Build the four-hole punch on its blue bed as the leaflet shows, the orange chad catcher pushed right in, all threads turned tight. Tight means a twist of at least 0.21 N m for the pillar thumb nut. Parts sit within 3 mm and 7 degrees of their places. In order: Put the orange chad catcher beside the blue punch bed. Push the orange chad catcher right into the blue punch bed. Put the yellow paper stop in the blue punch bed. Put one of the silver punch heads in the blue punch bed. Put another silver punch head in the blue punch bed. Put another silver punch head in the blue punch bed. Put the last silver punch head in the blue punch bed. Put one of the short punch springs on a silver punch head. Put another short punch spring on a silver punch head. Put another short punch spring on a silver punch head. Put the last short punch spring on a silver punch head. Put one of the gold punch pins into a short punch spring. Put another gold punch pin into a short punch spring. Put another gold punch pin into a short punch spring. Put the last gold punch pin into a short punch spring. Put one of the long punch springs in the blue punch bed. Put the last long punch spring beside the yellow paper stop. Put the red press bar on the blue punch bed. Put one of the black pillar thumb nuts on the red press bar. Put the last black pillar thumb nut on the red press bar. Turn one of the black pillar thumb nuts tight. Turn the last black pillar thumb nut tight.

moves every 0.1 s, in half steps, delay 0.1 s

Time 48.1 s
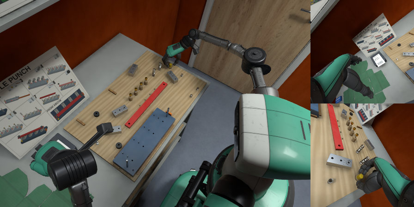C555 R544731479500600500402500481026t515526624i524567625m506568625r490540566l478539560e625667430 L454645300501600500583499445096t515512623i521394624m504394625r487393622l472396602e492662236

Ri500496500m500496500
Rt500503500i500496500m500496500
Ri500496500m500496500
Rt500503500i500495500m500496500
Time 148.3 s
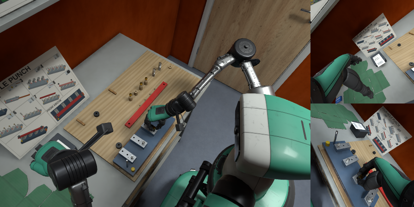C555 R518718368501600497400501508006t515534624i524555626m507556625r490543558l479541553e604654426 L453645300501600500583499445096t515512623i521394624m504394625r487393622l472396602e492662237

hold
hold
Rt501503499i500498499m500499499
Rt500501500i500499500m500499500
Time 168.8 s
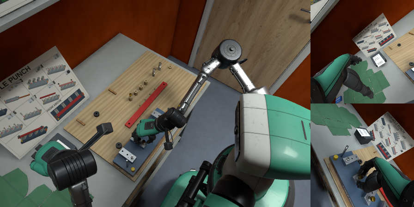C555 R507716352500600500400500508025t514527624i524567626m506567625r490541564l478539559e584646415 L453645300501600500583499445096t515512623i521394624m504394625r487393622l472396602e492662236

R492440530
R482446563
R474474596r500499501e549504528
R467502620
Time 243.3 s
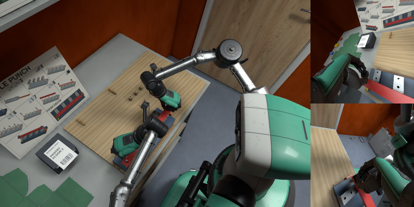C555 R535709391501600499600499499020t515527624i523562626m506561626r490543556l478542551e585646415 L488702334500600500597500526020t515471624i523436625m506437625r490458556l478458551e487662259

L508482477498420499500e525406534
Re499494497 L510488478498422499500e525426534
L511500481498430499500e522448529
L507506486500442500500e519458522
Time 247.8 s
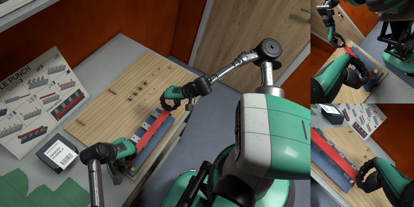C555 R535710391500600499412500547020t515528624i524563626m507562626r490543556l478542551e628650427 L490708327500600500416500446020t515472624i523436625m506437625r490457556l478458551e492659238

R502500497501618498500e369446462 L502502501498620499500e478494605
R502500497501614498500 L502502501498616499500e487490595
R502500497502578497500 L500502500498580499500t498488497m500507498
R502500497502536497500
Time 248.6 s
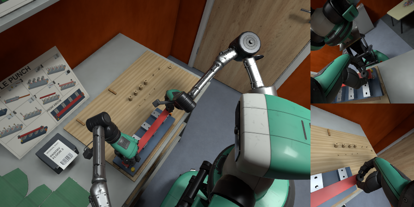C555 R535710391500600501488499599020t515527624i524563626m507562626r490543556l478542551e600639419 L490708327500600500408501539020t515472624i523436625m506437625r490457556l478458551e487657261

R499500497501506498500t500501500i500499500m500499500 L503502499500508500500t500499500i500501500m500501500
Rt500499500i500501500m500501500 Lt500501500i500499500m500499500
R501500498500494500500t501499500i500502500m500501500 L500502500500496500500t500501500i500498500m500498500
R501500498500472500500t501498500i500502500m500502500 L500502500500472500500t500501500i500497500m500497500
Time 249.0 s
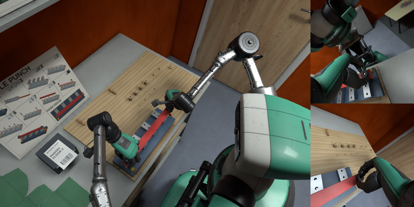C555 R535709391500600501490499600023t514526624i524564626m507564627r490543556l478542551e599639419 L490708327500600500409500542023t516474625i524435625m506437625r490457556l478458551e487657262

R501500498500446500500t500497500i500502500m500502500 L500500500500446500500t500502500i500497500m500497500e504498462
R503500499500420500500t500495500i500507500m500509499r500498502l500499501 L501498498500418500500t500504500i500495500m500494500r500501502l500501501
R503500499500400500500t500497500i500506499m500508498r500499504l501498505e606532532 L501498498500398500500r500501504l500501503
R503500499500388500500m500505499r500497505l500498504 L501498498501386498500l500501504
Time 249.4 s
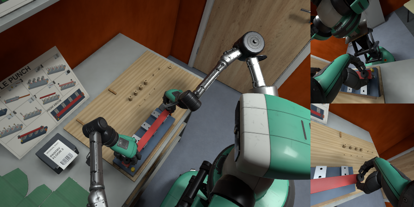C555 R535710391500600501458500591030t514523624i524568626m507568626r490542557l478542551e608641422 L490708327500600500400500510029t515476625i524431625m506432625r490457557l478458551e488657255

R500498500500386500500m499500500r500499506l501498504 L498498499503384499500r500502506l501503504e530506397
R502498501500388500500t501501500m500499500l501498503 L498498499502388501500r500501505l501501504
R501498503499392502500m500499500r500501503l501499503e581550501 L501498498500394500500r500501505l501501504
R501500503499398502500r500500502 L501498498503398499500r500500502
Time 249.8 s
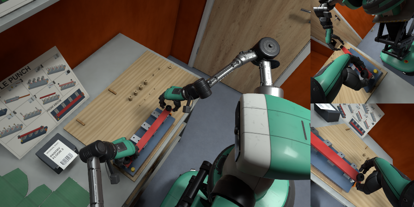C555 R535710391501600501404501527035t515522624i524572625m506572625r490540564l479538557e634654427 L490708327500600500429499430034t515478625i524429625m506429625r490459564l479461557e495659231

R499500502499402502500i500499500m500499500r500500502l500500501 L501498498503402499500r500500501l500500502
R499500502499404502500l500500501 L500500500503404499500r500500501
R497498501499404502500e480520508 L502500501500404500500
R497500501498404499500l500501501 L502500501500404500500
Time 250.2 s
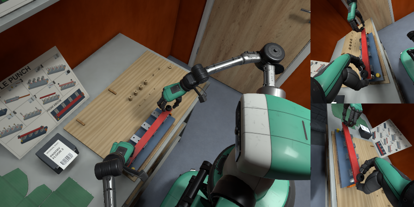C555 R535710391500600500408500460034t515523624i524571625m506571625r490540566l479538559e636659427 L490708327499600500490500401034t515478625i524429625m506429625r490460566l479461560e502662220

R500500500498402499500 L502498501500402500500
R499500502500402500500 L500500500500400500500e493480514
R500500500499396502500 L500500500500396500500
R498500499500390500500 L500498500500390500500e467446567
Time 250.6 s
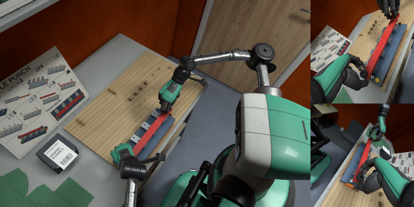C555 R535710391500600500446500416033t515523624i524571625m506571625r490540566l479539559e627660429 L490709327499600500547500412034t515478625i524429625m506429625r490460566l479461560e502660220

R498500499500386500500 L499500502500384500500
R498500499500386500500 L497500501499384502500
R500500500500386500500e399494475 L497500501497384501500e465442628
R500500500501384498500e407484469 L499498502497384501500
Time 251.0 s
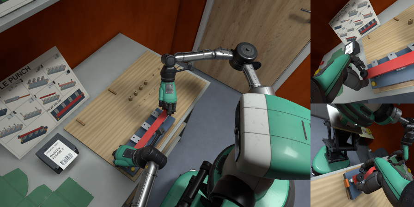C555 R535710391500600498529498404033t515523624i524571625m506571625r490540566l479539559e602660427 L490708327499600501598501480034t515478625i524429625m506429625r490460566l479461560e494647242

R500498500503384499500 L500498500497382501500e486460625
R500500500503386499500e428476464 L503502499497384498500e505448614
R500498500503418499500e454472472 L501498498498416499500e517448579
R502500501503460499500 L501496498497458501500
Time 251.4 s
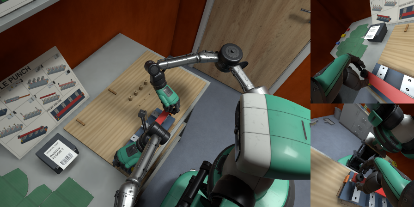C555 R534710391501600498584498446033t515523624i524571625m506571625r490540566l479539559e590657422 L490708327499600500588501547034t515478625i524429625m506429625r490460566l479461560e493641259

L503498499
hold
L500500500
Rt500504500i500497500m500496500 Lt500495499i500503500m500503500
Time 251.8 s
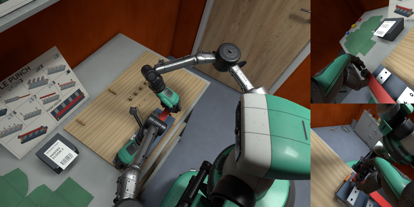C555 R535710391502600499592498461033t515523624i524571625m506571625r490540566l479539559e587655420 L491708327499600499578502563034t515478625i524429625m506429625r490460566l479461560e494637265

R500498500502496501500t500505500i500496500m500495500 L498500499500496500500t500494499i500505500m500504500
R498498499501492503500t500505500i500496500m500495500 L498500499498492499500t500495500m500504500
R498500499499492502500t500504500i500496500m500495500e498490496 L498500499498492499500t500497500i500505500m500504500
R500502500500496500500t499505500i500496500m500495500e498488496 Lt500502500i500505500m500504500
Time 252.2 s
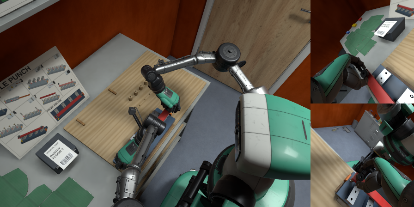C555 R534709391501600500593499464025t516527624i524567625m506566625r490540566l479539559e587655420 L490708327499600499576502565026t515473624i524433625m506433625r490460566l479461560e494637265

R500500500500504500500t499500500i500501500m500499500e502484497 L500500500500504500500i500505500m500504500
R500500500500518500500t500505499i499498500m500498499r500500499e509486501 L500500500500518500500i500499500m500504500
R500498500500540500500t501510497i499496499m500496498r500500497l500500497 L502500501501540498500m500502500e503496471
R502502501500566500500t501513496i499493498m500494497l501500497 L503502499501566498500t500495499i499504499r500500499l500500499
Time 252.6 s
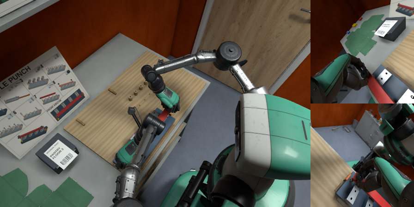C555 R534709391501600499592499461023t515528625i524567626m506565626r490540566l479539559e588652419 L490708327499600499578502562024t515475624i524436626m506437625r490460566l479461560e494637264

R502498501500594500500t502512496r500500497 L502496501503594499500t500491499i499507499m500503499r500500497l500500498
R503500499500614500500t502511497m500494498r500500497l501501498 L501498498502614501500t501487497i499509498m500505497l501500497e509528386
R503498499497622501500t502512497i499493498m500493498r500500497l501500498 L503498499502624501500r500500497
R503498499497624501500t502513497r500500497l500500498 L503498499502624501500r500500497l501499497e528560365
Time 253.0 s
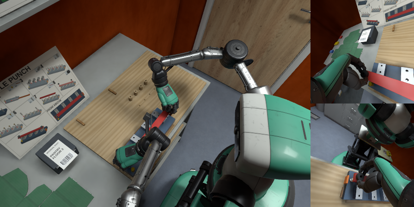C555 R534710391501600500554500416020t515529624i524565625m506564625r490540562l479540556e598653424 L490708327499600499600501508021t515473624i524436626m506437625r490460564l479461558e495640249

R502498501499620502500i499494499m499494498r500500497l500500498 L503498499500620500500m500505498r500500497
R503498499500616500500l500500498 L503498499500616500500r500500497l500500498
R503500499499608502500t503514496r500501498l500501498e597504502 L503498499503610499500t501490498r500500497l500500498
R503500499499600502500t503512497m500495499 L503498499503602499500
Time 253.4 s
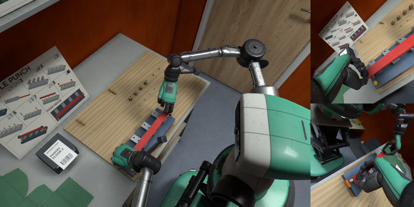C555 R534710391501600500465500406020t515529624i524565625m506563625r491540558l479540553e623655428 L489709327499600499566500425021t515472624i524436626m506437625r490460560l479460554e502656222

R501498498499596502500t503514496m500495498r499501498l500501499 L503498499501596498500r500499498l500499498
R501498498499594502500r499501499l500501499e559498491 L502498501501594498500
R501500498500592500500 L500498500501594498500e484510516
R502500497500592500500r500502499 L501498498501594498500r499499499l500499499e473514530
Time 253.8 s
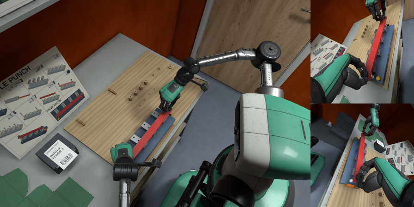C555 R535710391500600499419499441020t515529624i524565625m506563625r490541557l478541552e634656427 L490709327499600500512500401021t515472624i524436626m506437625r491459558l479459552e503659219

R502500497500592500500e510508499 L501498498501594498500
R501500498500594500500e487516506 L501498498500596500500
R501500498501600498500 L501498498500600500500t503490497r500499499
R499498497503606499500 L501498498500606500500
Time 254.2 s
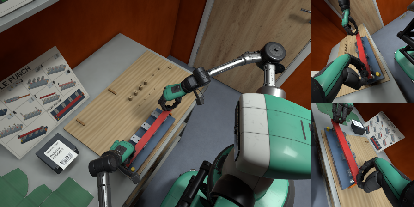C555 R535710391500600499400500501020t514529624i524565625m506564625r490543556l478542551e637656427 L490709327500600500449500414021t515472624i524437626m506437625r490458557l478458551e497660227

R499500497503614499500 L501498498500614500500r500499499
R498500499503622499500 L501498498500620500500t502493499i499506498m500503499
R498498499501626498500e360444471 L501498498500624500500e473490612
R498498499501626498500 L501498498498626499500e484480607
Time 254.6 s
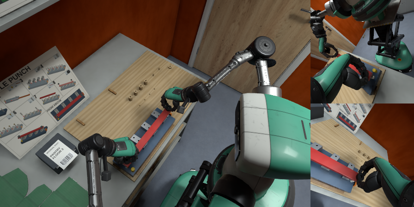C555 R535710391500600499437500578020t514529624i524565625m506564625r490543556l478542551e613646425 L490708327501600501401501485021t516473624i524437626m506437625r490457556l478458551e488659251

R498498499501626498500e374456447 L498498499500626500500t501492498
R498500499502624497500e391440432 L500500500500624500500e496476584
R498498499502592497500e429444438 L498498499499590502500e505472557
R498498499502546497500t504513497 L499498497497544501500t500492498i499507498
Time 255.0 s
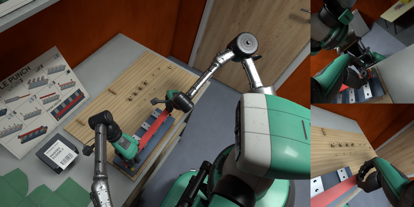C555 R535710391500600499507501600020t514529624i524565625m506564625r490543556l478542551e596638417 L490709327501600500418501557021t516473624i524436626m506437625r490457556l478458551e488656265

Lt500491498i499508498m500504499
R500498500501502498500 Lt501489497m500505498
Lt501492498i499506498m501503499
Lt501493498
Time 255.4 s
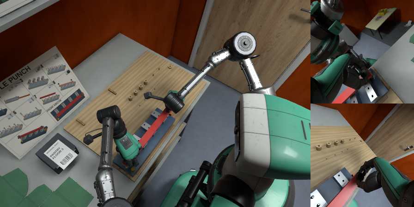C555 R535710391500600501528499596020t515529624i524565625m506564625r490543556l478542551e592634413 L490708327501600499431501572021t515473624i524437626m506438625r490457556l478458551e488654268

Rt502509498i499495499m500496499 L500498500500502500500t501495499i499504499m500502499
R498498499501504498500t500502500i500499500m500499500 L500498500502504501500t500499500i500501500m499501500
R498498499501506498500t500499500i500501500m500501500 L500498500502506501500t500501500i500499500m499500500
Rt500499500i500501500m500502500 Lt500501500i500499500m500499500
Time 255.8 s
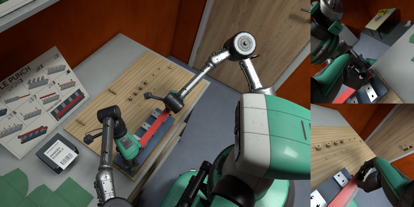C555 R535710391501600501528499596021t515528625i524565626m506564625r490543556l478542551e591634413 L491708327501600499432501573022t516474624i524436626m506437625r490457556l478458551e488654268

R500500500500492500500t501498500i500502500 L500500500500492500500t500502500i500498500m500498500
R500500500500468500500t501498500i500503500m500502500 L500500500500466500500t500502500i500498500m500497500
R501498498500440500500t500495500i500505500m500505500r500499502l500499501 L500500500500440500500t500504500i500493500m500493500r500501502l500501501e500502468
R501498498500414500500r500500504l500499504e566498530 L500498500500412500500t500502500i499494500r500503503l500501504
